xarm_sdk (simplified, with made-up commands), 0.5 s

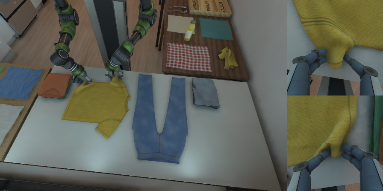R 321 -109 16, 0 -2 -100, -8 -100 2, 30, tips 0 -22 143, 12 25 145, -12 24 145. L 254 93 18, 0 0 -100, 15 -99 0, 40, tips 0 29 146, 12 -28 147, -12 -28 147. Base. Camera 826 329 838, -48 -2 -88, -11 99 3
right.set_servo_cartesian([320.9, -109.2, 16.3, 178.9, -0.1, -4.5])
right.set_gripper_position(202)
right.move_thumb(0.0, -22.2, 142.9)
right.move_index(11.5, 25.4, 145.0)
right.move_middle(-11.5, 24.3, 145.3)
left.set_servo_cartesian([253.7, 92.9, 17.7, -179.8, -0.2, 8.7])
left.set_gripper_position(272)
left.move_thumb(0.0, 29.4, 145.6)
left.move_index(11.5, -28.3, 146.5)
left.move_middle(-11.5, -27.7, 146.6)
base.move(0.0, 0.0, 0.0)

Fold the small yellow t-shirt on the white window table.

right.set_servo_cartesian([321.1, -105.1, 14.7, 179.0, 0.0, -4.5])
right.set_gripper_position(99)
right.move_thumb(0.0, -16.3, 143.5)
right.move_index(11.5, 15.8, 144.7)
right.move_middle(-11.5, 16.0, 144.4)
left.set_servo_cartesian([254.1, 92.9, 15.4, -180.0, 0.0, 8.7])
left.set_gripper_position(53)
left.move_thumb(0.0, 10.3, 140.0)
left.move_index(11.5, -13.7, 142.7)
left.move_middle(-11.5, -12.9, 142.8)
